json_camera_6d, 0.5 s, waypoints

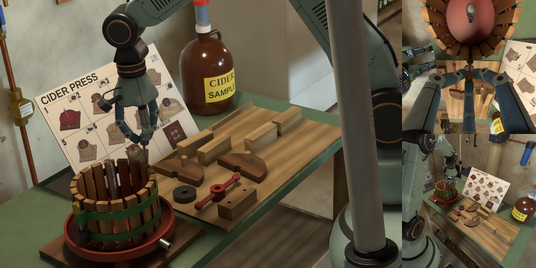R -126 6 1398, 10 88 47, -38 -40 84, 11, tips 0 -12 146, 12 7 146, -13 8 146. Base. Camera 865, -8 -88 -46
{"arm": {"position": [-0.126, 0.006, 1.398], "rotation": [-0.921, 0.259, -0.292, -0.377, -0.399, 0.836], "gripper": 0.011, "thumb": [0.000, -0.012, 0.146], "index": [0.012, 0.007, 0.146], "middle": [-0.013, 0.008, 0.146]}, "base": [0.000, 0.000, 0.000]}

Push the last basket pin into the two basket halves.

{"arm": {"position": [-0.125, 0.018, 1.405], "rotation": [-0.921, 0.258, -0.292, -0.377, -0.400, 0.835], "gripper": 0.000, "thumb": [0.000, -0.006, 0.143], "index": [0.002, 0.003, 0.141], "middle": [-0.004, 0.003, 0.141]}, "base": [0.000, 0.000, 0.000]}
